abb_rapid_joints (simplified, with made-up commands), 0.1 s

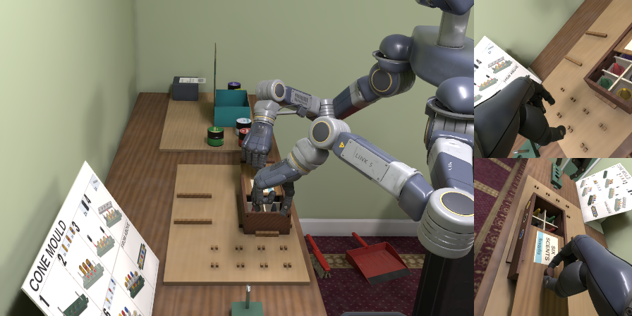R joints 51 53 -69 102 73 -82 -32, 453 -120 86, 2 -1 -100, 34 94 0, 6, tips 15 31 124, 16 59 126, 6 46 63, -10 43 56, -22 42 51. L joints 64 80 -83 118 63 -70 37, 459 191 147, 0 0 -100, -96 30 0, 27, tips 15 -18 125, 15 -76 126, 6 -43 74, -10 -40 66, -21 -39 60. Torso joints 510. Base. Camera 602 1225 755, -5 -91 -42, -100 4 4
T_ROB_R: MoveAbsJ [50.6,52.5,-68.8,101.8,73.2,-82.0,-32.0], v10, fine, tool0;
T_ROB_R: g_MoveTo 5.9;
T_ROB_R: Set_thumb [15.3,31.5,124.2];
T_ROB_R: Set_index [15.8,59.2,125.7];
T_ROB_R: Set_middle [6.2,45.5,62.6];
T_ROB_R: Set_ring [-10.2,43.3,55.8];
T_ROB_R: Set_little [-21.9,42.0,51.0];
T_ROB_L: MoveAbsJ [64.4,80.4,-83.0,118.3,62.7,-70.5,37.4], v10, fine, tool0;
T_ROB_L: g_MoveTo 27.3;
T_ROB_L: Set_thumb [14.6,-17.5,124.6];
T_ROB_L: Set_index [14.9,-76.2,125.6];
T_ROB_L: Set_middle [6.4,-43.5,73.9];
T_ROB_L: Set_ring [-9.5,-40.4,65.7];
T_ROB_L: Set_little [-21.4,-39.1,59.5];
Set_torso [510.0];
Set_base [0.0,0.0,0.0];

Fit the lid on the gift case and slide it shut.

T_ROB_R: MoveAbsJ [43.9,53.4,-70.0,101.9,70.0,-79.1,-25.1], v300, fine, tool0;
T_ROB_R: g_MoveTo 0.0;
T_ROB_R: Set_thumb [15.3,39.2,122.2];
T_ROB_R: Set_index [16.6,52.6,123.7];
T_ROB_R: Set_middle [6.2,44.5,64.1];
T_ROB_R: Set_ring [-10.5,42.8,56.0];
T_ROB_R: Set_little [-21.5,42.0,51.0];
T_ROB_L: g_MoveTo 27.4;
T_ROB_L: Set_thumb [14.8,-17.0,124.6];
T_ROB_L: Set_index [15.0,-76.9,125.6];
T_ROB_L: Set_middle [6.4,-43.7,73.3];
T_ROB_L: Set_ring [-9.5,-40.5,65.8];
T_ROB_L: Set_little [-21.2,-39.0,59.6];
Set_base [-0.1,-0.1,0.0];
